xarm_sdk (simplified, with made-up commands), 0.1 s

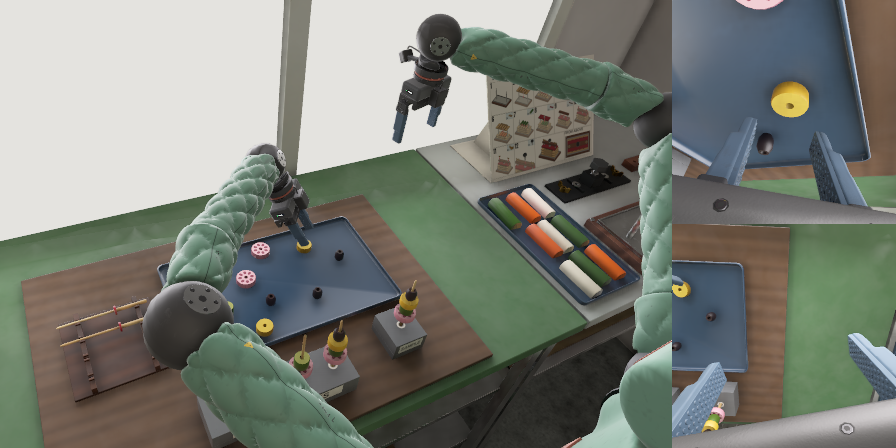R 763 -337 1197, 0 0 -100, 0 -100 0, 110. L 840 -108 944, -39 -31 -87, 63 -78 0, 49. Base. Camera 208 533 1809, 48 -56 -67, -68 -72 12
right.set_servo_cartesian([762.6, -337.3, 1197.1, -180.0, 0.1, 0.0])
right.set_gripper_position(850)
left.set_servo_cartesian([840.3, -107.7, 944.0, -180.0, 29.8, 38.7])
left.set_gripper_position(377)
base.move(0.0, 0.0, 0.0)

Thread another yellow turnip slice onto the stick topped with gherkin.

right.set_servo_cartesian([762.1, -336.9, 1197.5, -180.0, 0.1, 0.0])
left.set_servo_cartesian([840.1, -107.8, 937.6, -179.9, 29.9, 38.8])
base.move(0.1, 0.0, 0.0)
